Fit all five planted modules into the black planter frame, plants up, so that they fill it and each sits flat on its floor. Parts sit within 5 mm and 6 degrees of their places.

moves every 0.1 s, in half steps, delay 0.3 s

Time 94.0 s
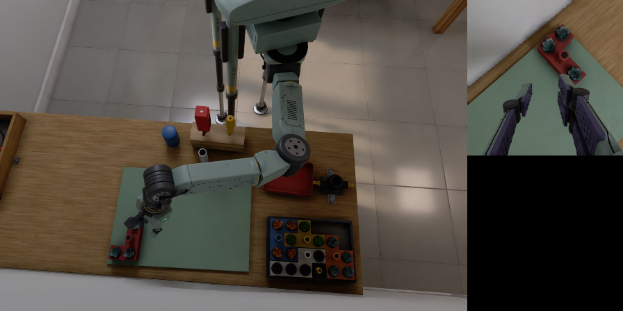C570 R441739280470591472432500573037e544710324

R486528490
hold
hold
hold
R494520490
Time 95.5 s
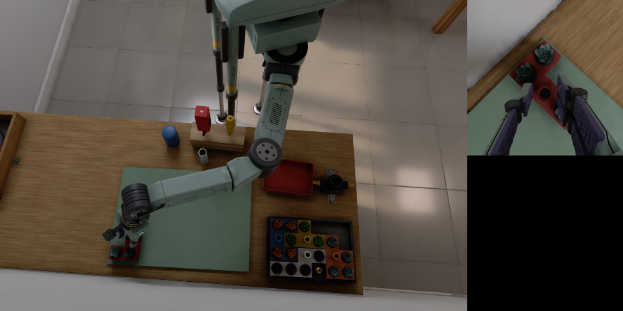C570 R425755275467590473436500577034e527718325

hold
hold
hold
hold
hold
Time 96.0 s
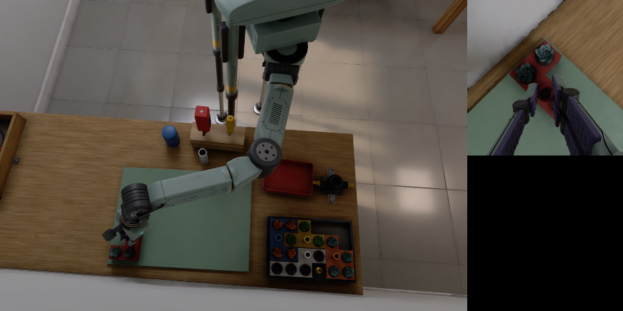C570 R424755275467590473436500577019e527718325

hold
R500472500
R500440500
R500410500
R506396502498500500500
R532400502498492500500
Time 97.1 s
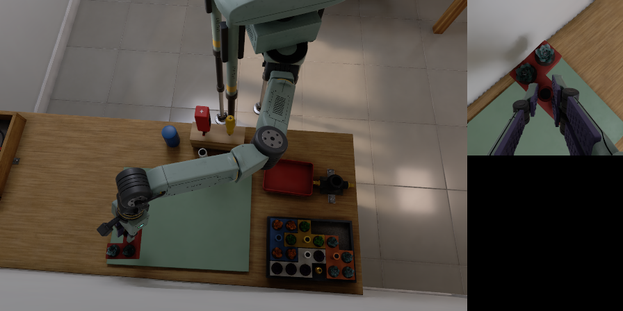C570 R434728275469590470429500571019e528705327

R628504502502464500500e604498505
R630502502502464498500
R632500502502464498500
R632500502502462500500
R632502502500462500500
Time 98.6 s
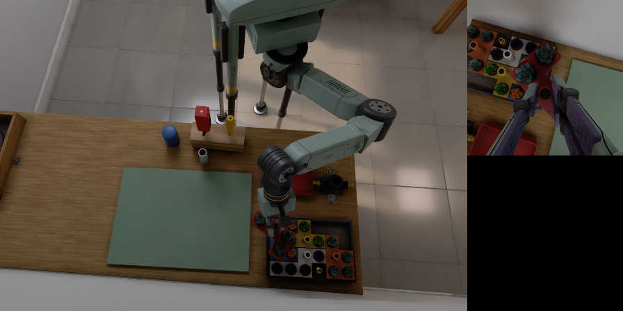C570 R541727278510590458403499474018e607702349

R628502504500464498500
R620514505500466500500
R604530503500470500500
R570552503500480498500
R534568502500490498500
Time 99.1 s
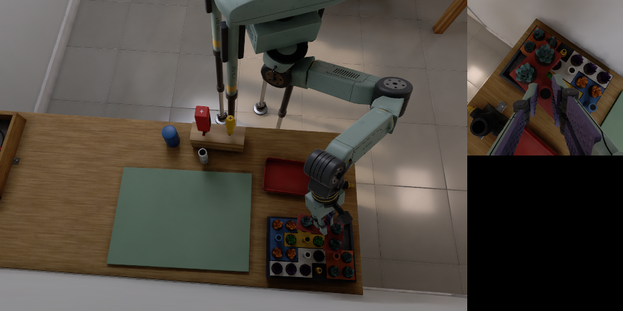C570 R575729280523591464417499444018e619701365

R510568500
R502556500
R498532500500500500500
hold
hold
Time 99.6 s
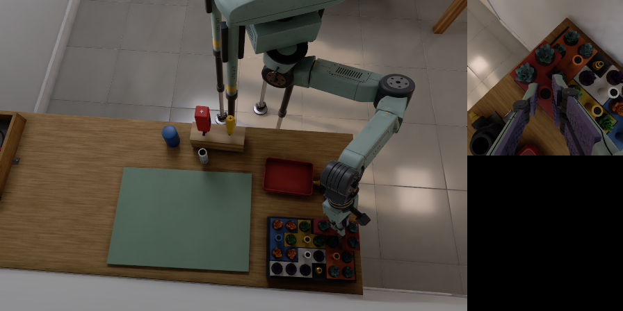C570 R585744280527590467423499436018e625708369

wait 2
R498500502
R496502504
R498506504
R500510502
R500510500
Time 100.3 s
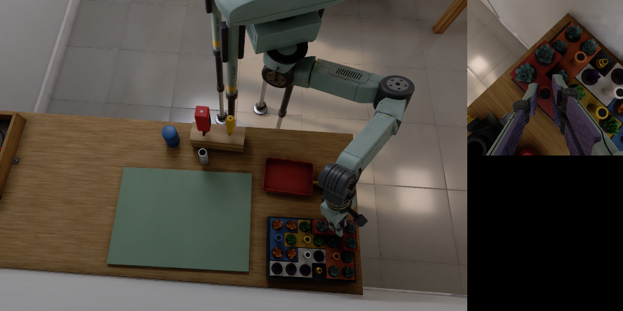C570 R585746280527590467423499436018e625709369

R500510500
R500510500
R500510500
R500510500
R500512502
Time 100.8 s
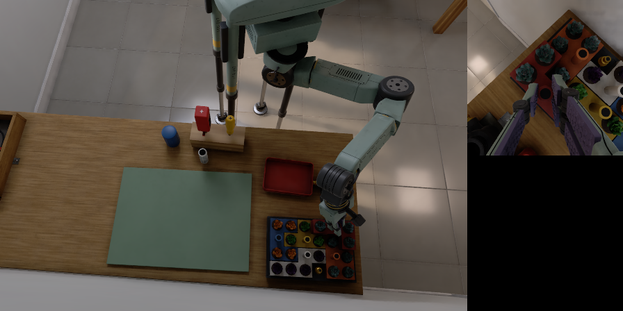C570 R585748281527590467423499436018e625710369

R500512502
R500510500
R500510500
R498510500
R500510500
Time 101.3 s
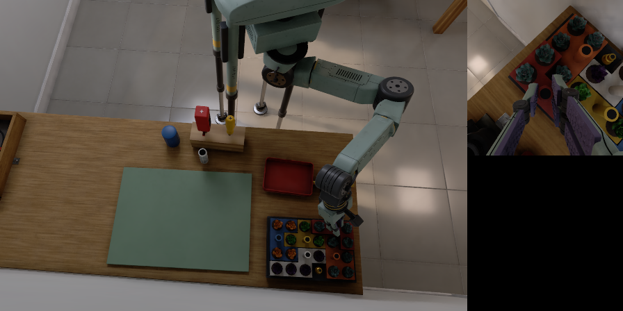C570 R585752281527590467423499436018e626711369

R500510500
R500510500
R500508500
hold
hold
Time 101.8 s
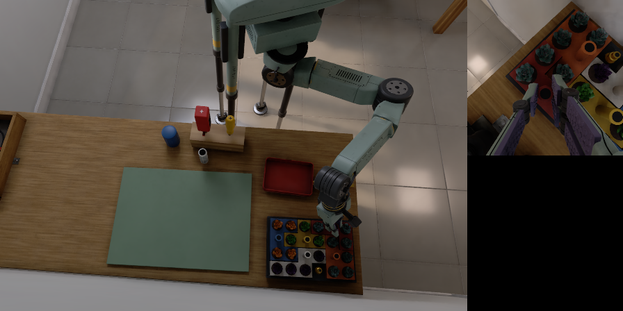C570 R585755281527590467423500436018e626713369

R500502500500500500514
R500502500500500500509
hold
hold
hold
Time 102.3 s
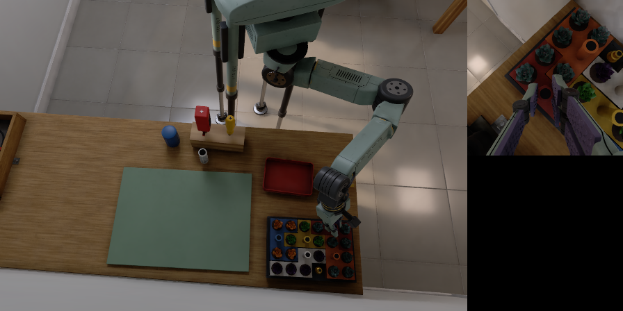C570 R585756281527590467423500436021e626713369

hold
R494478508
R486456518500500500503
R480430528500502500500e496472506
R478416538502508500518
R481412552502520500500
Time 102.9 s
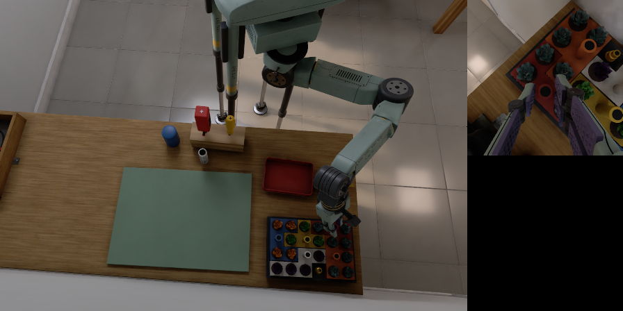C570 R584753282527590467423499436028e626712369

R485414562502534500528
R491424566500542500500e519474562
R493434562502542500521e517470568
R495448552502536500500e513482554
R496464538502526500500
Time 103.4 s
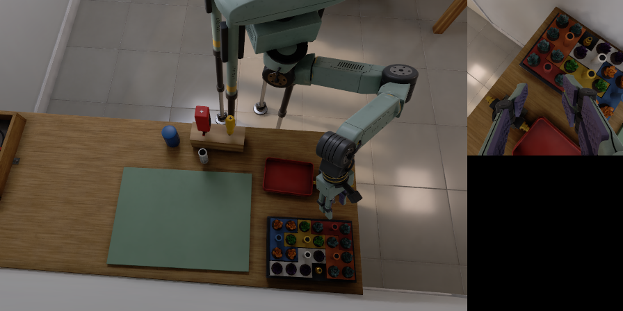C570 R578729296519590462411500455058e628703380

R498482518
R500496504502504500500
hold
hold
hold
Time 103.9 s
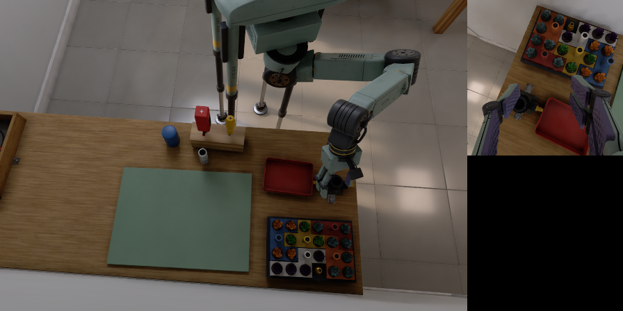C570 R577721305512591459404500473070e630701388

hold
hold
hold
hold
hold
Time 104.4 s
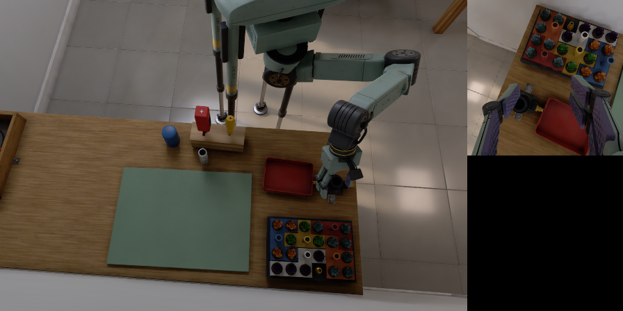C570 R577721305512591460404500473070e630701388

hold
hold
hold
hold
hold
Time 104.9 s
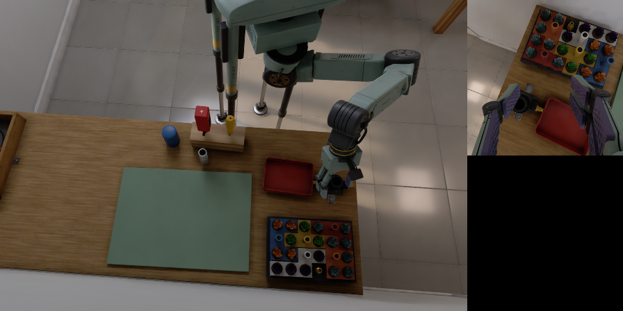C570 R577721305512591460404500473070e630701388

done
